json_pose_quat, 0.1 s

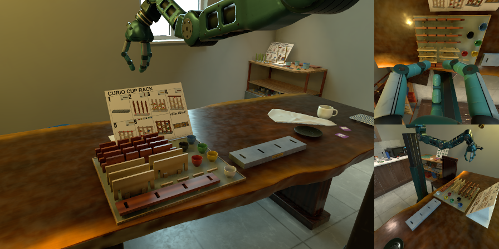R 703 -42 431, 2 7 -100, -68 -73 -6, 30, tips 0 -23 152, 20 12 152, -20 11 152. Base. Camera -115 448 605, 69 -61 -39, -66 -75 2
{"arm": {"position": [0.703, -0.042, 0.431], "rotation": [0.035, -0.931, 0.363, 0.005], "gripper": 0.030, "thumb": [0.000, -0.023, 0.152], "index": [0.020, 0.012, 0.152], "middle": [-0.020, 0.011, 0.152]}, "base": [0.000, 0.000, 0.000]}

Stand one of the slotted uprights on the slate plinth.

{"arm": {"position": [0.703, -0.042, 0.408], "thumb": [0.000, -0.024, 0.152], "index": [0.020, 0.011, 0.152]}}
